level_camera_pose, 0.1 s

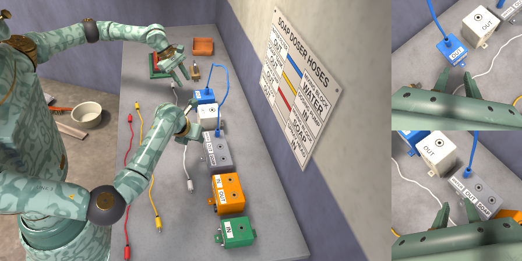R -3 732 646, 35 86 37, 89 -18 -42, 36. L -52 716 957, 49 84 -22, -67 20 -71, 35. Base. Camera 1690, 0 73 68, 100 0 0
R499683412535586537589482458036 L487679489549584478433520429035 B500500500

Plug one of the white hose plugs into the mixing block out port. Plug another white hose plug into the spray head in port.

R497681405526594521594480472036 L482677495535593490423523441035
